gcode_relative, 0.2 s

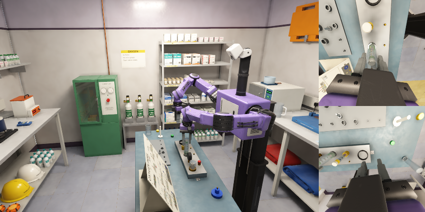R 399 -261 213, 1 0 -100, 0 -100 0, 32. L 407 -33 148, 0 0 -100, -92 39 0, 34. Base. Camera 850 1047 792, -22 -92 -32, -97 23 -1

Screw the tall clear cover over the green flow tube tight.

T2 G91 G1 X-0.4 Y0.0 Z-0.3 A0.0 B0.0 C-23.9 S0.3
